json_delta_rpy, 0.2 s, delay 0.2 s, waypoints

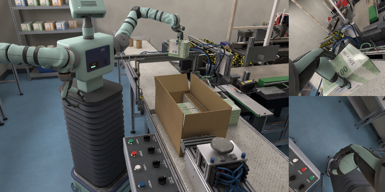R 339 -344 335, 37 53 -76, -44 -63 -64, 24, tips 12 21 104, 18 58 105, 3 58 105. L 264 665 406, -1 7 -100, 11 -99 -7, 77, tips 12 8 104, 18 -82 106, 4 -82 106. Base. Camera 1048 -819 780, -54 71 -46, 80 60 0

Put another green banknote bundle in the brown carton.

{"right": {"position": {"x": -0.2, "y": -0.7, "z": -0.4}, "rotation": {"roll": 0.1, "pitch": 0.0, "yaw": 0.0}, "grip": 0.31, "thumb": {"thumb_x": 0.1, "thumb_y": 0.1, "thumb_z": 0.0}, "middle": {"middle_x": 0.6, "middle_y": 0.4, "middle_z": 0.0}}, "left": {"position": {"x": 13.1, "y": -25.7, "z": 3.2}, "rotation": {"roll": -0.1, "pitch": 0.0, "yaw": -9.0}, "grip": 0.78, "thumb": {"thumb_x": 1.9, "thumb_y": -37.0, "thumb_z": 1.0}, "index": {"index_x": -1.4, "index_y": 25.4, "index_z": 0.6}, "middle": {"middle_x": -0.7, "middle_y": 14.3, "middle_z": -1.5}}, "base": {"forward": -0.3, "left": 0.3, "turn_left": 0.0}}
